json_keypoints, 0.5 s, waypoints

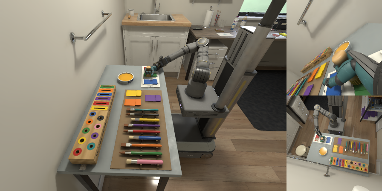R 426 -39 52, 13 99 -7, 98 -14 -14, 6, tips 13 5 105, 15 27 67, 4 21 60. Base. Camera 444 789 577, 1 -75 -66, -100 -2 1
{"arm": {"points": [410.3, -157.9, 60.2, 412.8, -37.4, 53.5, 438.7, -41.0, 49.8], "thumb": [12.7, 5.0, 104.6], "index": [14.7, 26.7, 66.7], "middle": [4.3, 21.4, 60.5]}, "base": [0.0, 0.0, 0.000]}

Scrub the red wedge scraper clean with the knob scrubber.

{"arm": {"points": [410.3, -168.6, 58.5, 412.9, -48.1, 52.5, 438.5, -51.6, 48.8], "thumb": [12.8, 5.3, 104.6], "index": [14.6, 26.8, 65.6], "middle": [4.5, 22.1, 59.8]}}
